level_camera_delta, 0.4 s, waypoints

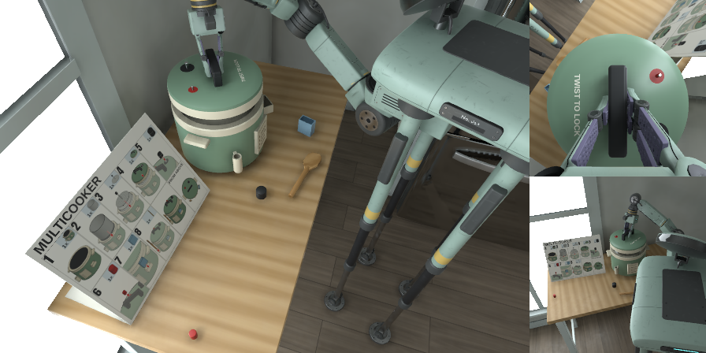R -136 609 854, 8 95 -31, -96 -1 -27, 22. Base. Camera 911, 0 79 62, 100 0 0

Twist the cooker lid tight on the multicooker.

R501524499502500499478 B500500500
